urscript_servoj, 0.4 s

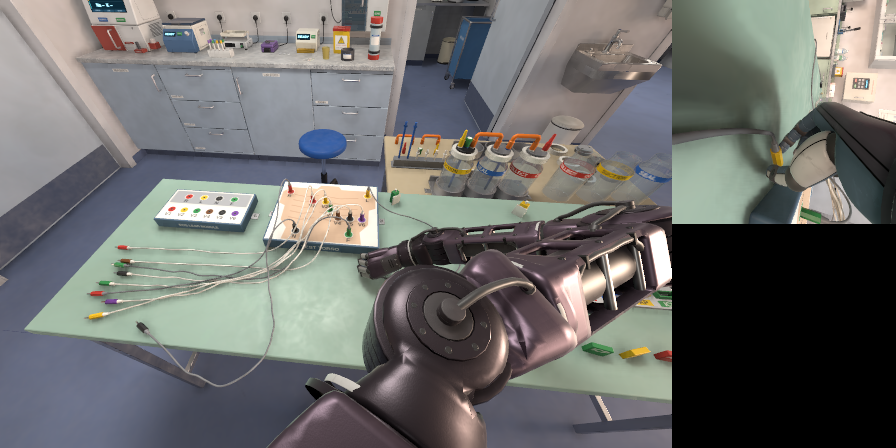R joints 92 128 -138 115 -18 23 6, 226 -408 860, 66 -26 -71, 37 93 0, 8, tips 12 25 104, 13 54 105, 5 37 63, -8 34 56, -17 33 50. Torso joints 692. Base. Head -56 48. Camera 92 -69 1412, 37 -56 -74, -83 -55 0
servoj([1.6025, 2.2326, -2.4137, 2.0033, -0.3169, 0.4018, 0.1112])
rq_move(230)
set_thumb([0.012, 0.025, 0.104])
set_index([0.013, 0.054, 0.105])
set_middle([0.005, 0.037, 0.063])
set_ring([-0.008, 0.034, 0.056])
set_little([-0.017, 0.033, 0.050])
set_torso([0.692])
set_base([0.000, 0.000, 0.0000])
set_head([-0.9856, 0.8304])

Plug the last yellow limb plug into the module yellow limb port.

servoj([1.5973, 2.2298, -2.4103, 2.0031, -0.3145, 0.4014, 0.1135])
rq_move(255)
set_thumb([0.013, 0.035, 0.102])
set_index([0.014, 0.045, 0.102])
set_middle([0.005, 0.037, 0.060])
set_ring([-0.008, 0.034, 0.053])
set_little([-0.017, 0.033, 0.049])
set_base([0.000, 0.000, 0.0004])
